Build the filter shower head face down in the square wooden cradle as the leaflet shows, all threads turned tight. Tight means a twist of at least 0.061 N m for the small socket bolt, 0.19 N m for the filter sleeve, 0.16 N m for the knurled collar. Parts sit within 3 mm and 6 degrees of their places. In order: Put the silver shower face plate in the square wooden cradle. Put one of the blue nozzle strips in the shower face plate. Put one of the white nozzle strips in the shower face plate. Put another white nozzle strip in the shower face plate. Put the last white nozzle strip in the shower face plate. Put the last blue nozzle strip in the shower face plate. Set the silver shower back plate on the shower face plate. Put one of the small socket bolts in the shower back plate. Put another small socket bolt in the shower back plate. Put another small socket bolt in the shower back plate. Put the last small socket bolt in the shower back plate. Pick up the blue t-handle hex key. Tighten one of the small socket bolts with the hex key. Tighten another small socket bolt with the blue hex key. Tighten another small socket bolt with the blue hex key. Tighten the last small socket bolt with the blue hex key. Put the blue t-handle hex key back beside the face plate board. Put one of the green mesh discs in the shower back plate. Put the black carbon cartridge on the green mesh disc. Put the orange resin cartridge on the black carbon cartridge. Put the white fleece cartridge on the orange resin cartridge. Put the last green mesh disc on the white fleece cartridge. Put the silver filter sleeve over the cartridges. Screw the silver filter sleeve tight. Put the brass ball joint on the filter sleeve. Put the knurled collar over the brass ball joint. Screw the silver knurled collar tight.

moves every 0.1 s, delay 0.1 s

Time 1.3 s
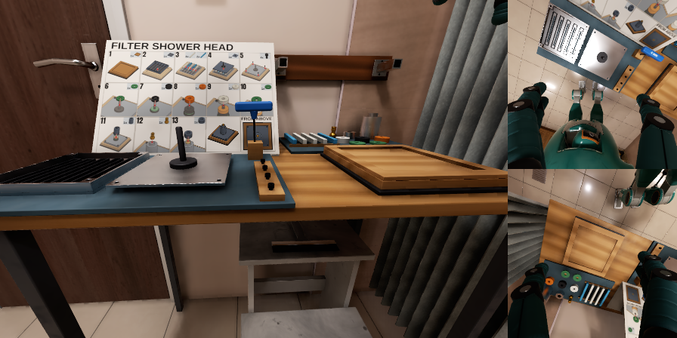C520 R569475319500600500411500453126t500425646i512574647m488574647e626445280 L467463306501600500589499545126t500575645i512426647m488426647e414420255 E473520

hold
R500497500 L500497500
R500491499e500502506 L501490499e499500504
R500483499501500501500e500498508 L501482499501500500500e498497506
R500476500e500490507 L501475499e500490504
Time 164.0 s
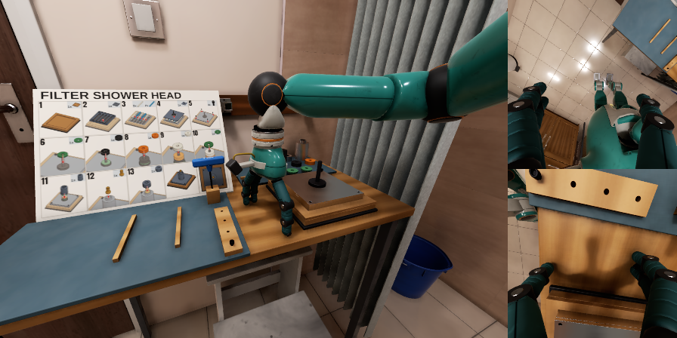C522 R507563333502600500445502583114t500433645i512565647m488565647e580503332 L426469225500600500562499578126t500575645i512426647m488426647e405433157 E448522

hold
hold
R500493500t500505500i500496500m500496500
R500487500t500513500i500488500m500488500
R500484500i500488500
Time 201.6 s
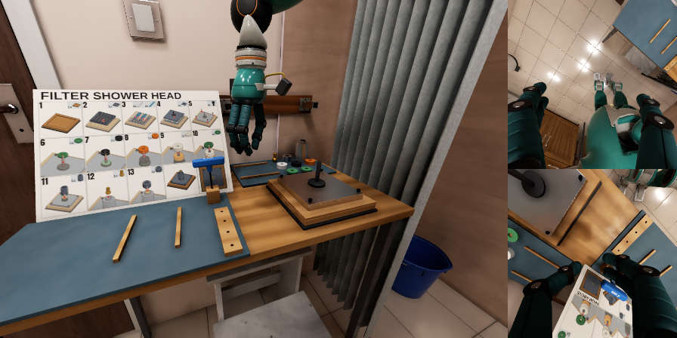C522 R497530347500600500456500410029t500476646i512523647m488523646e561434328 L426469225500600500562500578126t500575645i512426647m488426647e406434157 E448522

R483500501500481501500
R483501501500481500500
R482501501501481500500
R482501501501481500500
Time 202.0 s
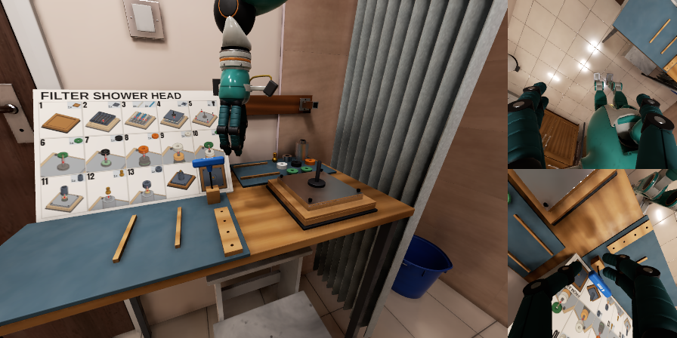C522 R489530347499600500484500401029t500476646i512523647m488523646e553435328 L426469225500600500562500578126t500575645i512426647m488426647e406434157 E448522

R482500501500481500500
R483501501500481500500
R483501501501482500500
R483501501501482500500
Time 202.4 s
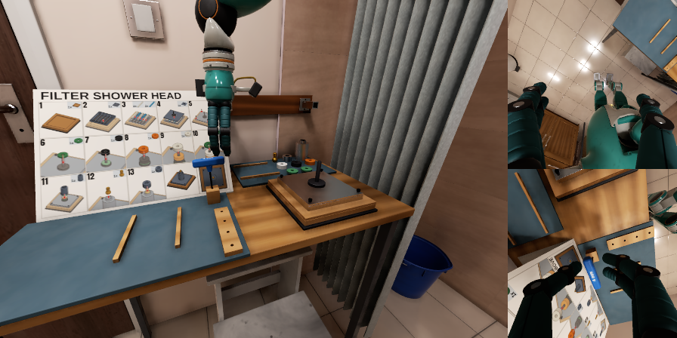C522 R481531348500600500512500401029t500476646i512523647m488523646e546437328 L426469225500600500562500578126t500575645i512426647m488426647e406434157 E448522

R483500501500482500500e491512504
R487500501500486500500e497516507
hold
R499500500
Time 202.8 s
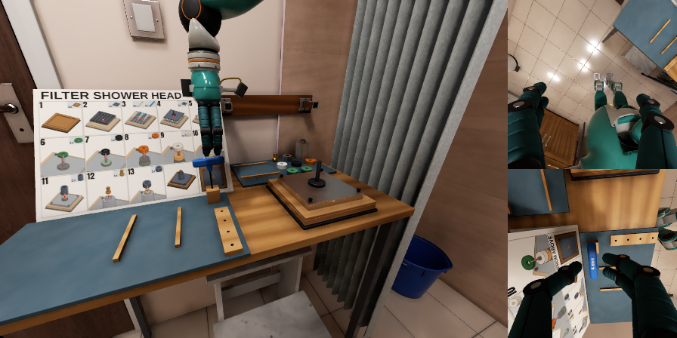C522 R475531348500600500534500406029t500476646i512523647m488523646e542441330 L426469225500600500562499578126t500575645i512426647m488426647e405433157 E448522

hold
hold
R498505499e500505502
R496510499e499511504
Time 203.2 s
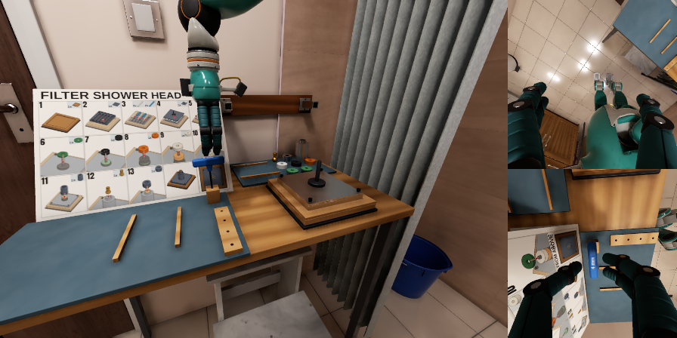C522 R475531348500600500534500406029t500476646i512523647m488523646e542441330 L426469225500600500562499578126t500575645i512426647m488426647e405433157 E448522

R497512499500499500500e499512504
R497510499e500510503
R498508499e500509503
R499508499e500508503
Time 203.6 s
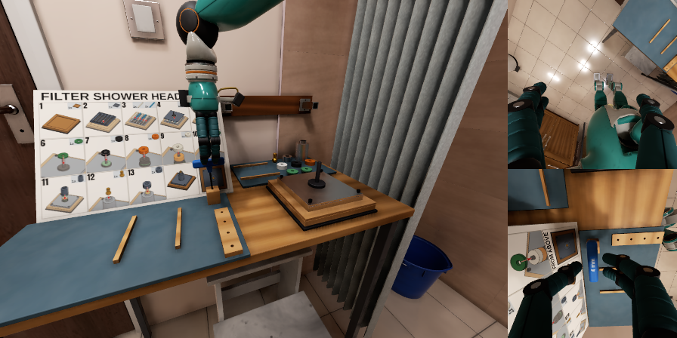C522 R474536347500600500535500406029t500476646i512523647m488523646e541447331 L426470225500600500562500578126t500575645i512426647m488426647e406434157 E448522

R499507500e501506502
R500506500e501505502
R500503501
hold
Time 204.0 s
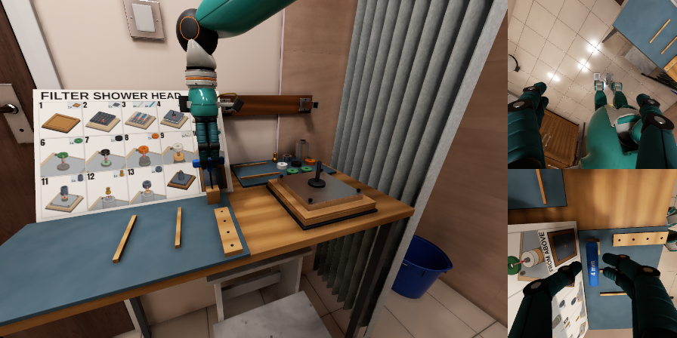C522 R473539347500600500535500406029t500476646i512523647m488523646e541449332 L426469225500600500562499578126t500575645i512426647m488426647e406433157 E448522

Rt500505500i500496500m500496500
Ri500495500m500495500
Rt500505500i500495500
Rt500505500i500495500m500495500
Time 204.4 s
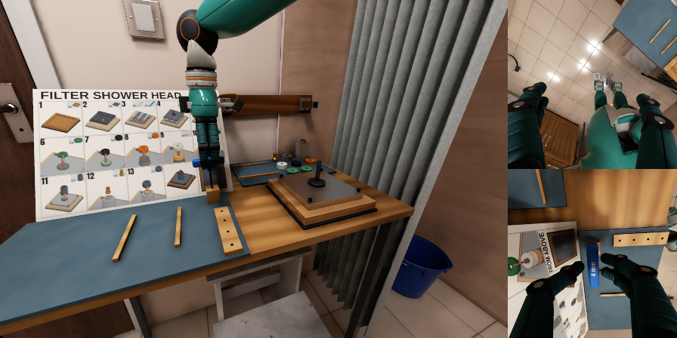C522 R473538347500600500535500406022t500480646i512519647m488519646e541449333 L426469225500600500562499578126t500575645i512426647m488426647e405433157 E448522

Rt500505500i500495500m500495500
Rt500505500i500495500m500495500
Rt500505500i500495500m500495500
Rt500504498i500497499m500497499
Rt500512494i500491496m500492496
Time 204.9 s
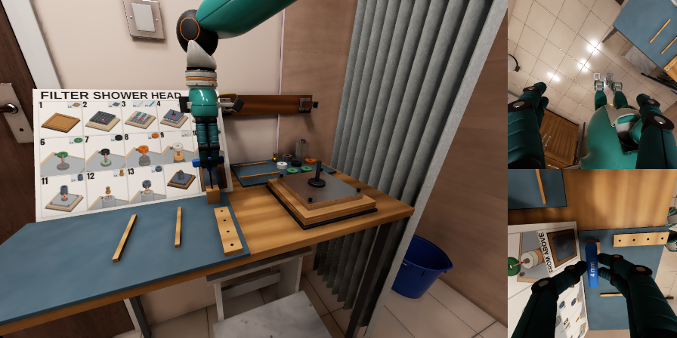C522 R473538347500600500535500406012t500485646i512515647m488515647e541449333 L426469225500600500562499578126t500575645i512426647m488426647e405433157 E448522

Rt500520490i500485493m500486494
Rt500521489i500484492m500484493
Ri500484493
Rt500520490
R500500500
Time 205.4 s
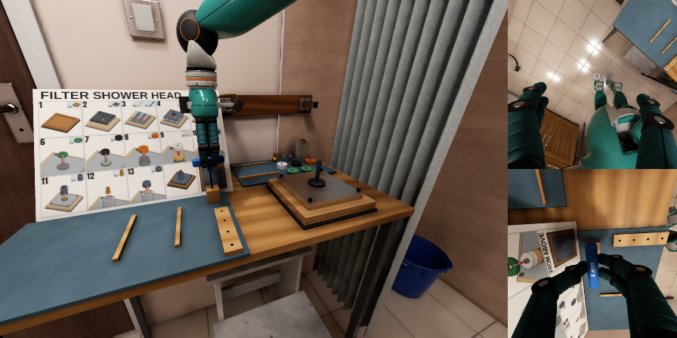C522 R474539347500600500535500406010t500487645i512514646m488514646e541449333 L426469225500600500562500578126t500575645i512426647m488426647e405433157 E448522

hold
R500499500
R500494500
R500487500e501489496
R500484500
R500483499
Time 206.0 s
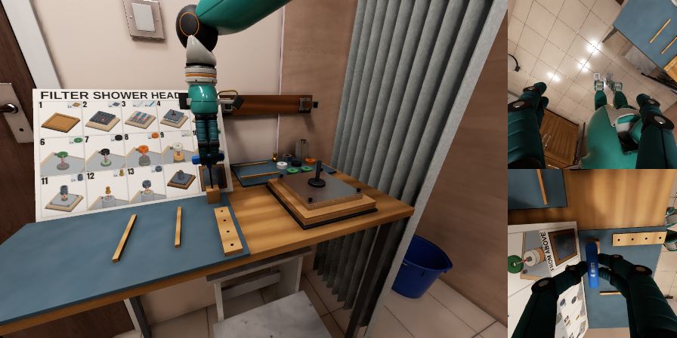C522 R474536347500600500535500406010t500487645i512514646m488514646e541447332 L426469225500600500562500578126t500575645i512426647m488426647e406434157 E448522

R501485500
R501484500
R509488497
R519493494
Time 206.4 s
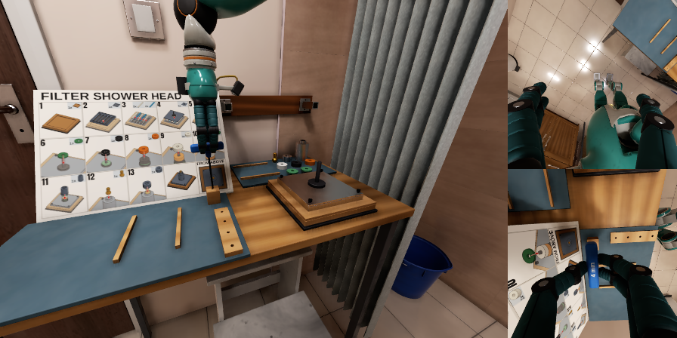C522 R474529347500600500535500406010t500487645i512514646m488514646e543445331 L426470225500600500562500578126t500575645i512426647m488426647e406434157 E448522

R531496492500501500500
R540497490e540491499
R547498487500501500500
R551498486500502500500
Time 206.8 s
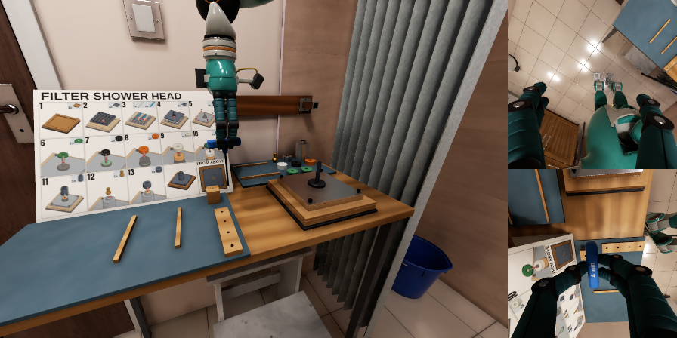C522 R486527344500600500534500406010t500487645i512514646m488514646e556441331 L426469225500600500562499578126t500575645i512426647m488426647e406434157 E448522

R552497486
R552498486
R551499486499501499500
R549499487499502499500
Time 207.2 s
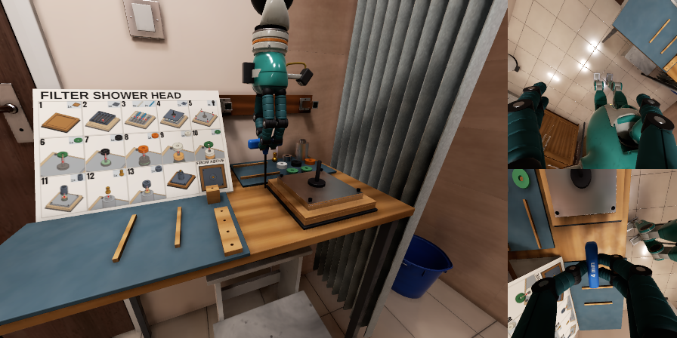C522 R508525338499600501532501405010t500487645i512514646m488514646e580445329 L426469225500600501562499578126t500575645i512426647m488426647e405433157 E448522

R543499489500502499500
R536500491500502499500e537522484
R524503494e524513488
R514504496500501499500e512507493
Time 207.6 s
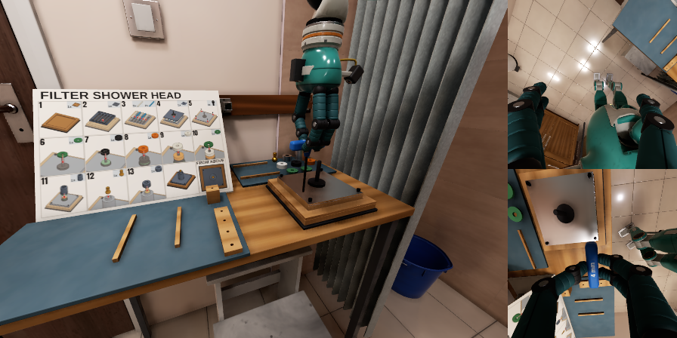C522 R527525333499600500529501404010t500487645i512514646m488514646e601457323 L426469225500600500562499578126t500575645i512426647m488426647e405434157 E448522

R506503498500501500500e506503496
hold
hold
hold
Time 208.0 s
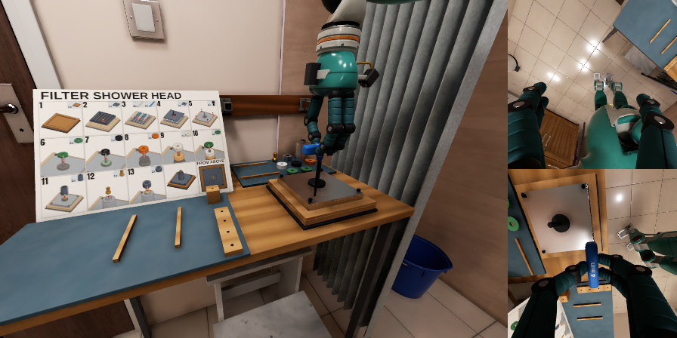C522 R531526332499600500528500404010t500487645i512514646m488514646e605459321 L426469225500600500562499578126t500575645i512426647m488426647e405434157 E448522

R499500500500481499500
R500501500500461500500
R500501499500454500500
R500500498501453500500
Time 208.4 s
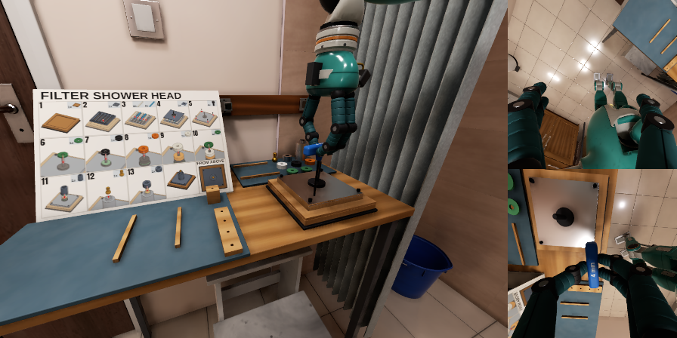C522 R531526332500600500553500415010t500487645i512514646m488514646e605459321 L426469225500600500562499578126t500575645i512426647m488426647e406434157 E448522

R500500498501453500500
R500500499501457500500e499498500
R500500500500473500500
R500500500500489500500
